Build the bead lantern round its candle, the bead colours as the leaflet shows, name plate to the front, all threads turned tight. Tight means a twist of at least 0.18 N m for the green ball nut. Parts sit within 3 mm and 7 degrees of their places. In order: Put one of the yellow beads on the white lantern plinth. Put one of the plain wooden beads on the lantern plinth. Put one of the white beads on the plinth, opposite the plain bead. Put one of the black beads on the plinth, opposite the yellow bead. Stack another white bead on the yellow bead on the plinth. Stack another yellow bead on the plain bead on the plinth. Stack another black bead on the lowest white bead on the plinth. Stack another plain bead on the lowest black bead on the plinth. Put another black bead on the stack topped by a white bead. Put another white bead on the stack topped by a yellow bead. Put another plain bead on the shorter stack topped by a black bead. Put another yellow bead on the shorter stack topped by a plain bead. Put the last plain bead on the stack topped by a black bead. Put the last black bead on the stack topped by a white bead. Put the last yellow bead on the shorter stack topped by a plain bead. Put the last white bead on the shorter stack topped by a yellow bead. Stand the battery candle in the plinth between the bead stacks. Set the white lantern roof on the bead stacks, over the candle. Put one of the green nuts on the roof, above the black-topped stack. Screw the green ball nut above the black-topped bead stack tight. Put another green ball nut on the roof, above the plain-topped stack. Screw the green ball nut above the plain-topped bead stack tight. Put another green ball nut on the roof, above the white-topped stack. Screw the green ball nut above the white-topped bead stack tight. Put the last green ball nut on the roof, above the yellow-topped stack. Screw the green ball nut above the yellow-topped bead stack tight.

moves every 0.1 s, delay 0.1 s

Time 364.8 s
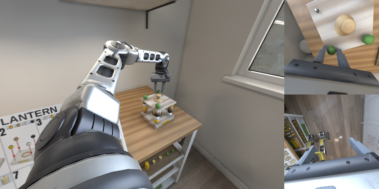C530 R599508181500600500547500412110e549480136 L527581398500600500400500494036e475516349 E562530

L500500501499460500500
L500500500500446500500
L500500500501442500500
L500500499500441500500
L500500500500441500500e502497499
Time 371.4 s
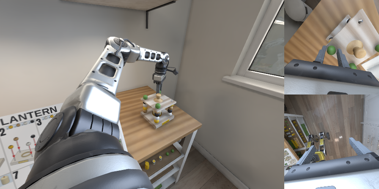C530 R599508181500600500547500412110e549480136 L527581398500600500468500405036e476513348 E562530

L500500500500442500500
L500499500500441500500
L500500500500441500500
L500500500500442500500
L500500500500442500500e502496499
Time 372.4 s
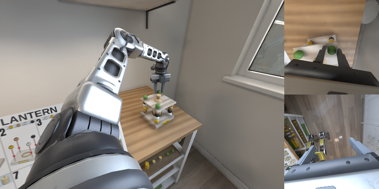C530 R599508181500600500547500412110e549480136 L527582398500600500594500534036e480508346 E562530

L500500500500441500500
L500500500500442500500
L500500500500445500500
L500500500500455500500
L500500500500469500500e502499499
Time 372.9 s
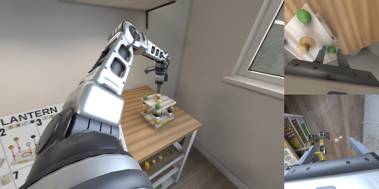C530 R599508181500600500547500412110e549480136 L527582398500600500515500599036e486504343 E562530

L500500500500484500500
L499500500500495500476
hold
hold
hold
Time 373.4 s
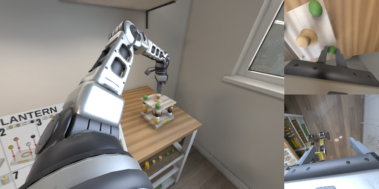C530 R599508181500600500547500412110e549480136 L527581398500600500493500600026e486503343 E562530

L500500500500506500500
L500500500500528500500
L500500500500549500500
L500500500500557500500
L500500499500558500500
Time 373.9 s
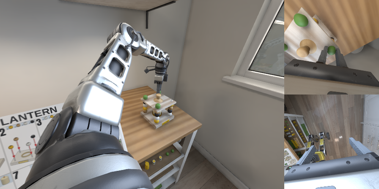C530 R599508181500600500547500412110e549480136 L527581398500600500553500585026e483505344 E562530

L500500499500558500500
L500500499500558500500
L500500499500559500500
L500500499500559500500
L500500499499559500500
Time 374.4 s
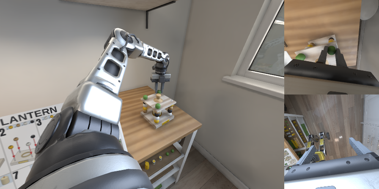C530 R599508181500600500547500412110e549480136 L527581398500600500600500500026e480508346 E562530

L500500499499559500500
L500500499500558500500
L499500499500558500500
L499500499500559500500
L499500499500559500500e495507503
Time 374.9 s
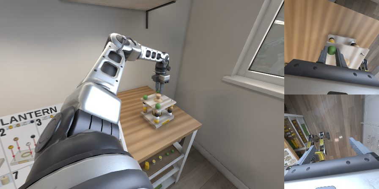C530 R599508181500600500547500412110e549480136 L527581398500600500533500406026e477512347 E562530

L500500499500558500500
L500500499500558500500
L500500500500559500500
L500500500500559500500
L500500500500559500500
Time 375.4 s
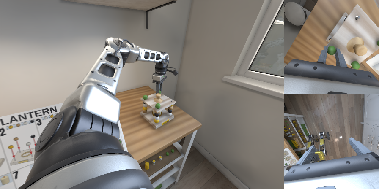C530 R599508181500600500547500412110e549480136 L527581398500600500438500422026e476514348 E562530

L500500500500556500500e498507503
L500500500500545500500
L500500500500531500500
L501500500500516500500
hold
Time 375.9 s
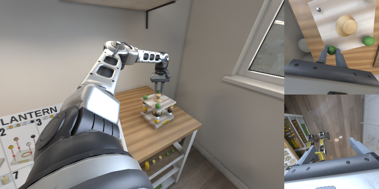C530 R599508181500600500547500412110e549480136 L526582398500600500400500492026e474516349 E562530

hold
L501500500500500500510
hold
hold
hold
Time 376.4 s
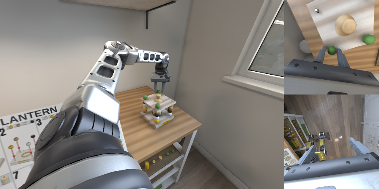C530 R599508181500600500547500412110e549480136 L527581398500600500400500494036e475516349 E562530

L499500500500494500500
L499500500500473500500
L500500500500452500500
L501500500500443500500
L500500500500441500500
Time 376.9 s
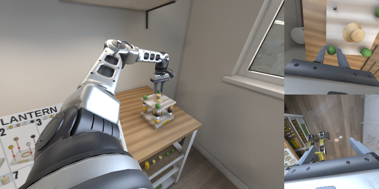C530 R599508181500600500547500412110e549480136 L527582398500600500416500446036e475515349 E562530

L500500500500441500500e502497499
L500500500500441500500
L500500500500441500500
L500499500500442500500
L500500500500442500500
